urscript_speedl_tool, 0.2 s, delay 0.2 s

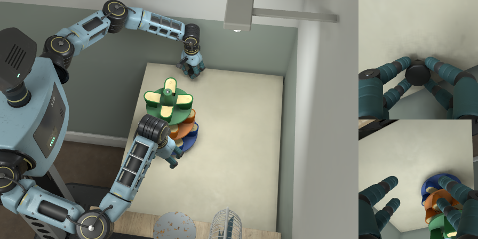R -93 1279 692, 9 99 14, -86 0 51, 55, tips 19 -36 131, 19 36 131, -19 36 131, -19 -36 131. L -3 1505 1218, 0 100 0, -77 0 64, 18, tips 18 16 131, 19 -17 131, -19 -17 131, -19 16 131. Base. Camera 1537, -3 84 54, 100 4 0

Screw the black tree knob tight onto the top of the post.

speedl(in_tool([0.000, 0.000, 0.000, 0.00, 0.00, 0.00]), a=5) # right
rq_move(128) # right
set_thumb([0.000, 0.000, 0.000]) # right
set_index([0.000, 0.000, 0.000]) # right
set_middle([0.000, 0.000, 0.000]) # right
set_ring([0.000, 0.000, 0.000]) # right
speedl(in_tool([0.088, -0.079, -0.189, -0.02, 0.02, 0.31]), a=5) # left
rq_move(255) # left
set_thumb([0.000, 0.009, 0.005]) # left
set_index([0.000, -0.006, 0.006]) # left
set_middle([0.000, -0.009, 0.004]) # left
set_ring([0.000, 0.005, 0.004]) # left
set_base([0.000, 0.000, 0.00])
